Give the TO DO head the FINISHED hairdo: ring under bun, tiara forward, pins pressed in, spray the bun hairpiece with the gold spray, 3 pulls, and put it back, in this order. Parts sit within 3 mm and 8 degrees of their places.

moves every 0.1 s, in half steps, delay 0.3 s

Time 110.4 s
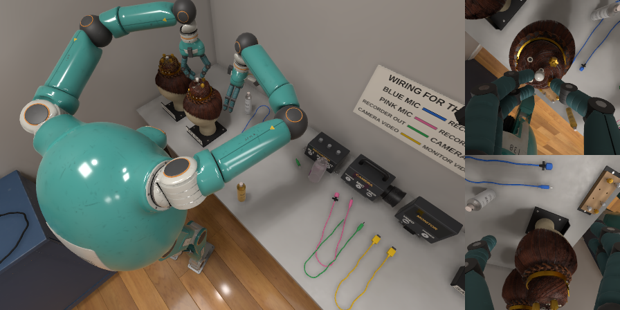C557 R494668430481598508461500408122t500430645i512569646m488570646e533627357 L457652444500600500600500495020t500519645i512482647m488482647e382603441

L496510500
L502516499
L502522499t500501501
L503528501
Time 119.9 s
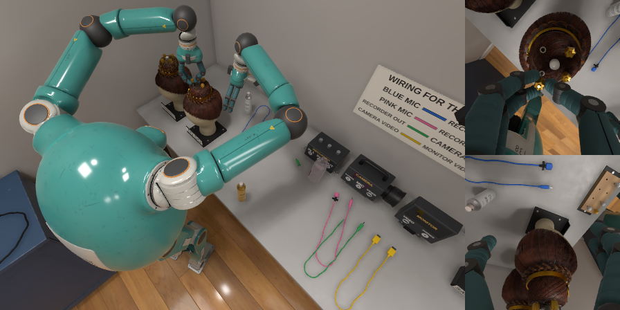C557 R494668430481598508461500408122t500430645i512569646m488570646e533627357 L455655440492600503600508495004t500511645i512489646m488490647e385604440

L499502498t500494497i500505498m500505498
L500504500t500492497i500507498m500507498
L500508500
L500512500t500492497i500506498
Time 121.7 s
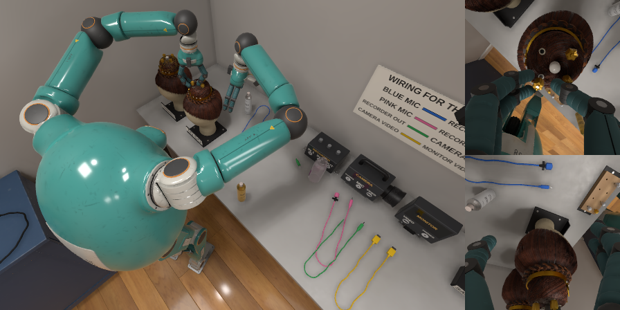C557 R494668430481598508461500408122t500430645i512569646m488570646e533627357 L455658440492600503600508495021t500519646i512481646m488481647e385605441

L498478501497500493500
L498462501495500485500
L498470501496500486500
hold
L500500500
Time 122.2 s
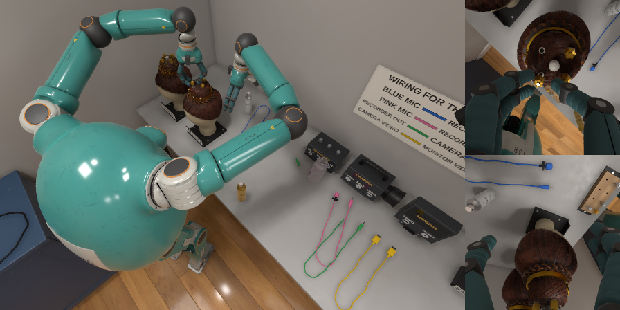C557 R494668430481598508461500408122t500430645i512569646m488570646e533627357 L455653440498600501600502495021t500520646i512482647m488482647e382604441

hold
hold
L487500501
L476500500
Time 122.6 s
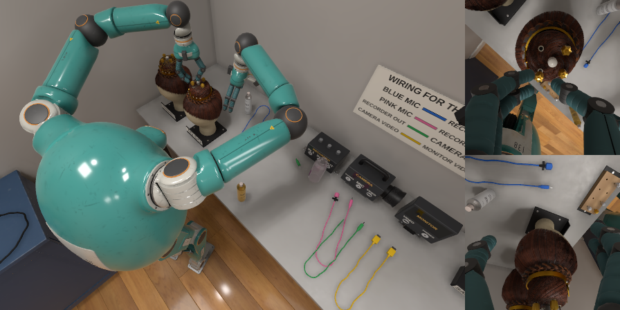C557 R494668430481598508461500408122t500430645i512569646m488570646e533627357 L455652440500600500600500495021t500520646i512482647m488482647e380603442

L470502501
L472504502
L483508501
L494510501
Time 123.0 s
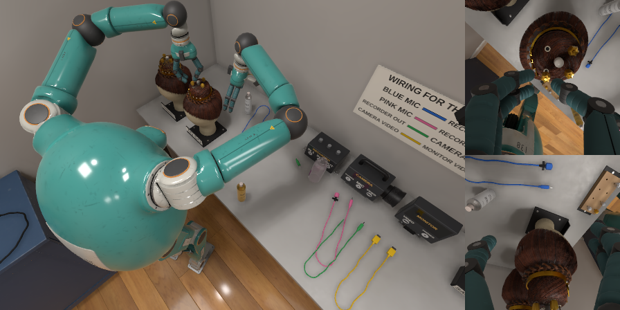C557 R494668430481598508461500408122t500430645i512569646m488570646e533627357 L450652440500600500600500495021t500520646i512482647m488482647e376603443

L501516502
L503522501
L501526502
L499526503
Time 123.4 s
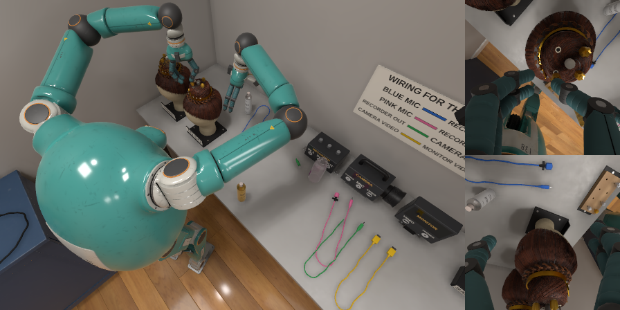C557 R494668430481598508461500408122t500430645i512569646m488570646e533627357 L448654440501600500600499495020t500519646i512482647m488482647e374604444

L500520500
hold
L498514501
hold
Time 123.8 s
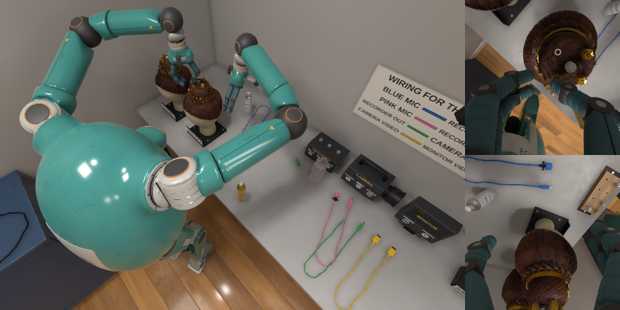C557 R494668430481598508461500408122t500430645i512569646m488570646e533627357 L449656440501600500600499495019t500518645i512482647m488482647e374606444

L498510501
L498492501t500503502
L496474495
L490480467
L482502436t500499500e488484497
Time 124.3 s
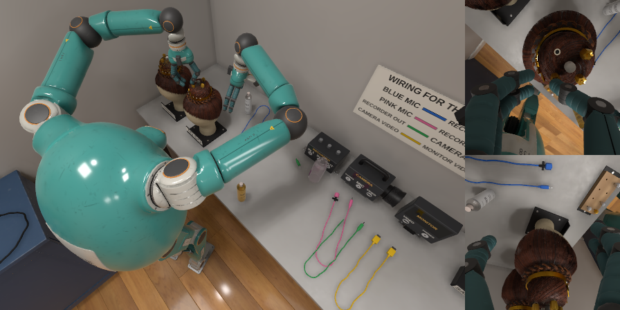C557 R494669430481598508461500408122t500430645i512569646m488570646e533627357 L449656440501600500600499495019t500518645i512482647m488482647e374606444

L477534420t500499499
L476552419
L480566421
L482568422
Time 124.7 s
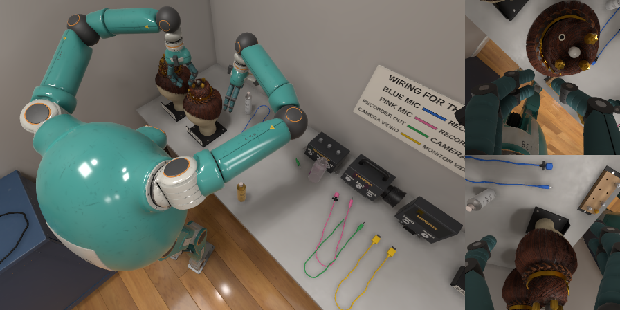C557 R494668430481598508461500408122t500430645i512569646m488570646e533627357 L446655431500600500600500494021t500520646i512482647m488482647e372603444

L489574426
L498576428500500500500
L510580434
L520584443
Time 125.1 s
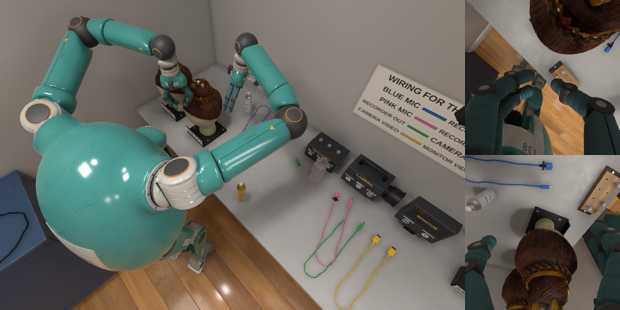C557 R494668430481598508461500408122t500430645i512569646m488570646e533627357 L442669414500600500600500495021t500519645i512482647m488482647e374608445

L533586452
L544586461
L547588468
L545590473
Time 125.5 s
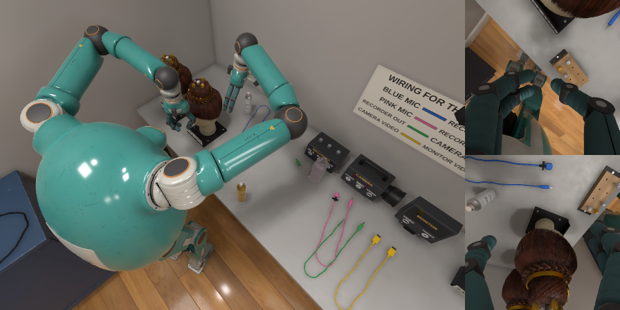C557 R494668430481598508461500408122t500430645i512569646m488570646e533627357 L444686401500600500600500494021t500519645i512482647m488482647e386617443

L537594481e545554478
L528592485499498498500
L518574492
L509554496
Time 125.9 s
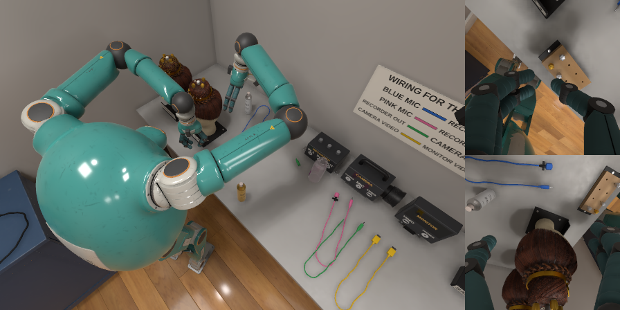C557 R494668430481598508461500408122t500430645i512569646m488570646e533627357 L454706394500600500600500494021t500519645i512482647m488482647e398630438

L504528498
L499510498
hold
hold
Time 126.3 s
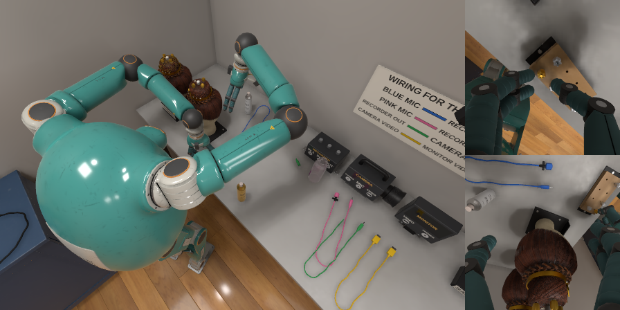C557 R494668430481598508461500408122t500430645i512569646m488570646e533627357 L457720392500600500600500495021t500519645i512482647m488482647e401637436

L500506500505500502500
L501514497510500502500
L500520496509500500500
L499524498506500499500
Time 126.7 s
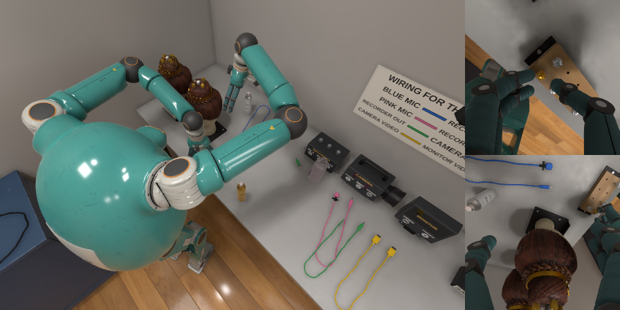C557 R494668430481598508461500408122t500430645i512569646m488570646e533627357 L457721392500600500600500495021t500519645i512482647m488482647e402637436

L498526501503500501500
L500522500
L500514500
hold
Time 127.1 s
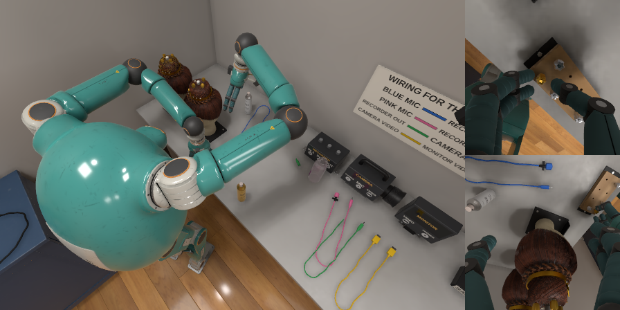C557 R494668430481598508461500408122t500430645i512569646m488570646e533627357 L457725392499600506600501495021t500519645i512482647m488482647e404640434

L500500500
hold
Lt500496500i500504500m500504500
Lt500495500i500505500m500505500
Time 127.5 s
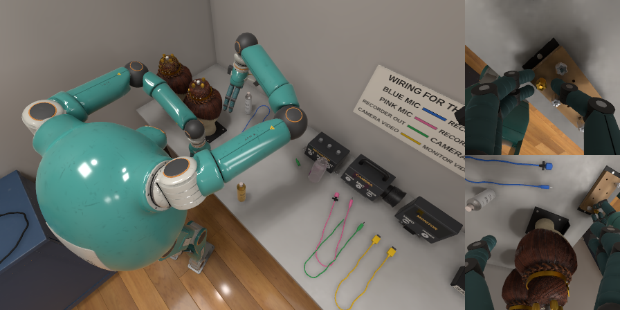C557 R494668430481598508461500408122t500430645i512569646m488570646e533627357 L457728392499600506600501495021t500519645i512482647m488482647e405641433

Lt500495500i500505500m500505500
Lt500495500i500505500m500505500
Lt500495500i500505500m500505500
Lt500495500i500505500m500505500
Lt500499500i500501500m500505500
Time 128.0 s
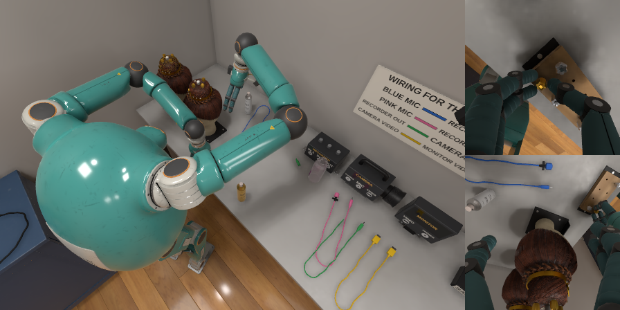C557 R494668430481598508461500408122t500430645i512569646m488570646e533627357 L457728392499600506600501495010t500514645i512487647m488487647e405641433

Lt500501500m500503500
Lt500496498i500504498m500502498
Lm500501499
L500498500t500494498
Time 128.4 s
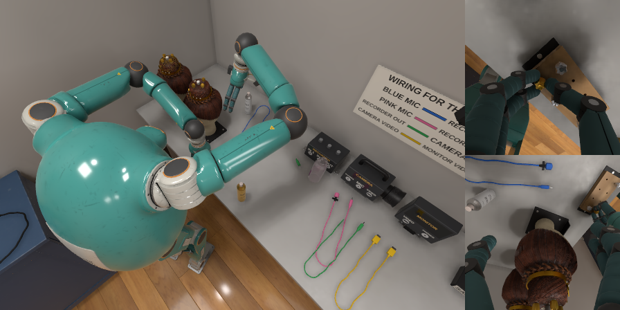C557 R494668430481598508461500408122t500430645i512569646m488570646e533627357 L457727392499600506600501495006t500513646i512489647m488491647e405641433

L500480500i500503499m500502499
L501460497t500496499
L499444498m500503499
L497434499
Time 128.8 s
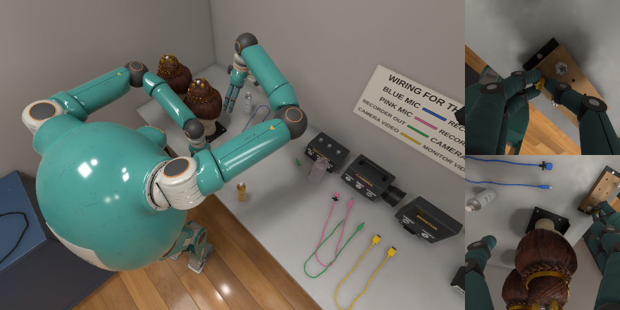C557 R494668430481598508461500408122t500430645i512569646m488570646e533627357 L457726392499600506600501495004t500511645i512490647m488490647e405640434

L494418505
L487404510498500501500
L480396518
L472398526498502501500
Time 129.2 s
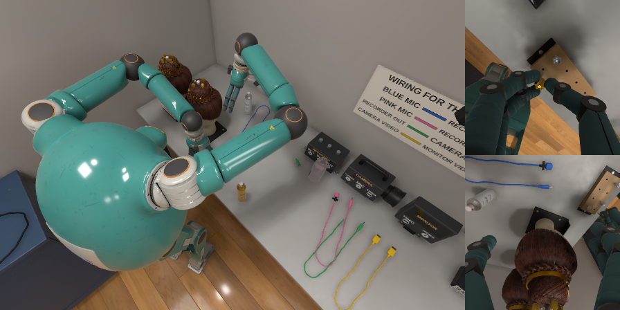C557 R494668430481598508461500408122t500430645i512569646m488570646e533627357 L456712392499600506600501495005t500511646i512490647m488490647e403631436

L467402533
L463406539498500501500t500496498e438440519
L464408547e435444516
L469410553498500501500e436452514
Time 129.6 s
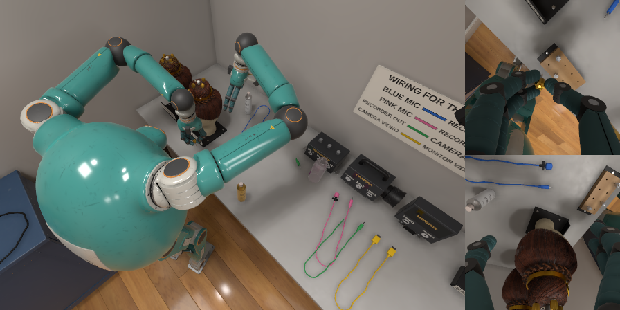C557 R494668430481598508461500408122t500430645i512569646m488570646e533627357 L451690397499600505600501494005t500511646i512490647m488490647e393618440

L481416559e443460510
L491418568498500501500
L503420573498500501500
L510424576
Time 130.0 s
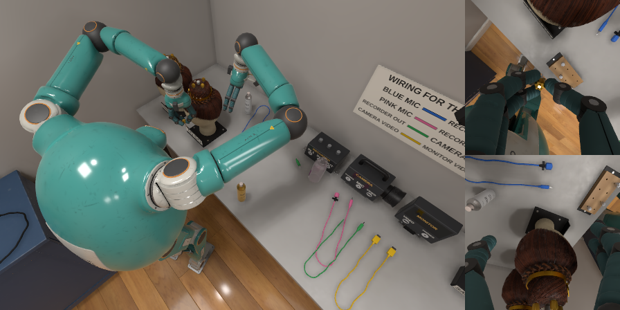C557 R494669430481598508461500408122t500430645i512569646m488570646e533627357 L445670409500600504600500495004t500511645i512489647m488490647e380607443

L518430579498500501500
L524432581
L527438584499500498500
L530446585499500498500
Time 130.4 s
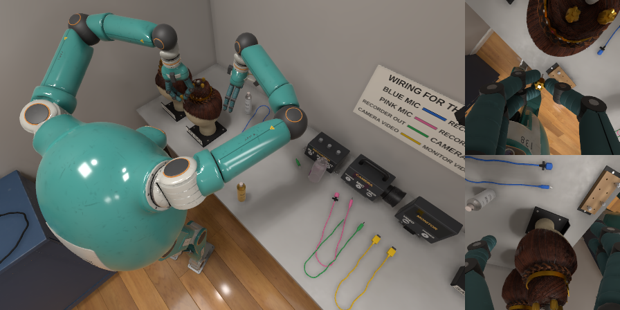C557 R494668430481598508461500408122t500430645i512569646m488570646e533627357 L446654425500600502600501495004t500511645i512489647m488490647e375602443

L527478584
L525508574498500501500
L515534548
L506540519
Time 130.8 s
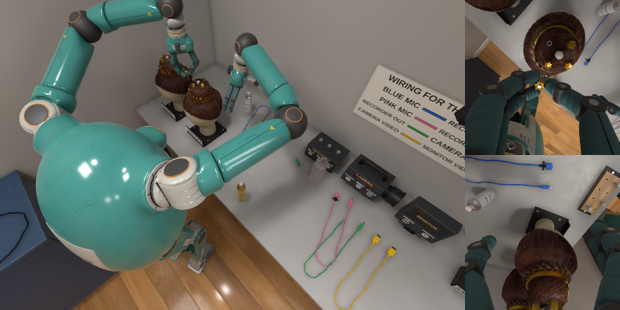C557 R494668430481598508461500408122t500430645i512569646m488570646e533627357 L452643443500600501600500495004t500511645i512489647m488490647e379600441

L502528504
hold
hold
hold
